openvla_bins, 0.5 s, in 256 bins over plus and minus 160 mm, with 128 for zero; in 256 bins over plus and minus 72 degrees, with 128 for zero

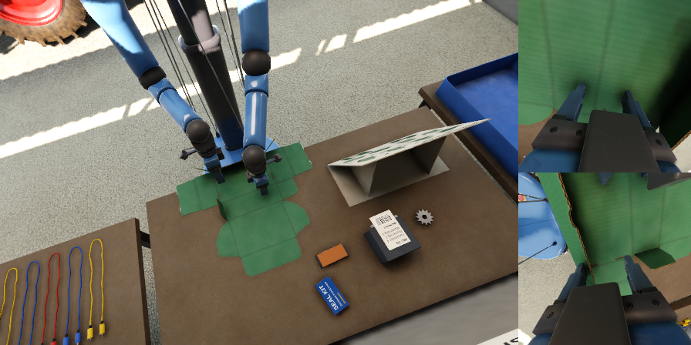R -158 2 961, 18 61 77, 29 72 -63, 70. L 7 48 990, 11 44 89, -33 -83 45, 69. Base. Camera 1717, -11 -44 -89

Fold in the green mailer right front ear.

75 106 165 120 132 127 190 128 128 128 128 128 128 190 128 128 128
